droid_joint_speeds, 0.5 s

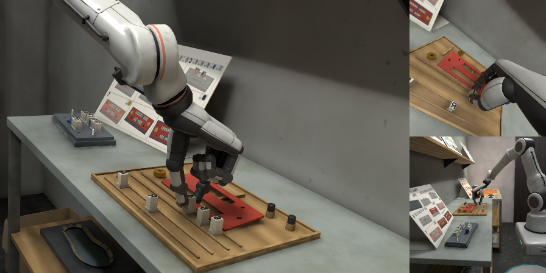R joints 55 17 102 30 54 -97, 492 -404 49, 0 0 -100, 100 1 0, 0, tips 30 49 177, 31 83 178, 7 58 91, -14 53 83, -30 53 77. Torso joints 365. Base. Camera 15 -1037 388, 58 76 -27, 81 -58 12

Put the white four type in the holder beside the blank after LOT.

[-0.27, -0.44, 0.31, -0.12, -0.08, 0.41, 1.00, 0.000, 0.000, 0.000, 0.000, 0.000, 0.000, 0.000, 0.000, 0.000, 0.000, 0.000, 0.000, 0.000, 0.000, 0.000, 0.000, 0.000, 0.000, 0.000]
